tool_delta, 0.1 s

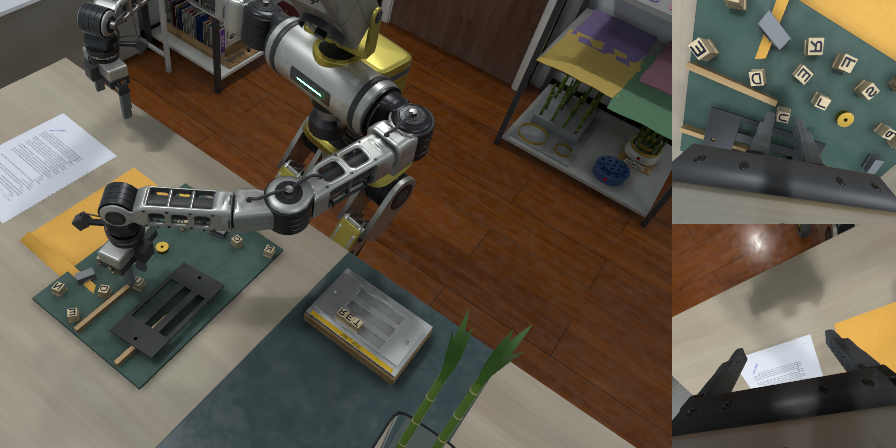R -409 955 1113, 0 100 0, 68 0 -73, 110. L -274 1017 673, -1 100 0, 41 0 91, 27. Base. Camera 1075, 10 77 63, 99 -13 0

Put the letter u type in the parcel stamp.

L501499518500500501500 B500500500
